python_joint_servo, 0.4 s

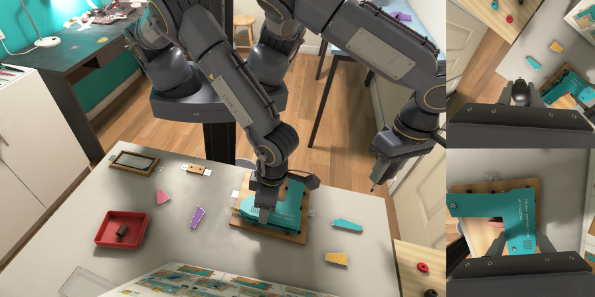R joints -33 73 -3 71 -19 49 157, 496 98 52, 0 0 -100, 94 -35 0, 61. L joints -27 65 -83 89 55 68 136, 501 354 165, 1 -1 -100, 22 -98 2, 31. Torso joints 557. Base. Camera 850 -16 616, -72 2 -70, 6 100 -2
right.servo_j([-0.571, 1.269, -0.045, 1.241, -0.338, 0.849, 2.732])
right.gripper.move(0.061)
left.servo_j([-0.475, 1.139, -1.450, 1.545, 0.959, 1.181, 2.381])
left.gripper.move(0.031)
torso.move(0.557)
base.move(0.000, 0.000, 0.000)

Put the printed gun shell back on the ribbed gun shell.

right.servo_j([-0.570, 1.274, -0.047, 1.242, -0.338, 0.841, 2.732])
right.gripper.move(0.052)
left.gripper.move(0.000)
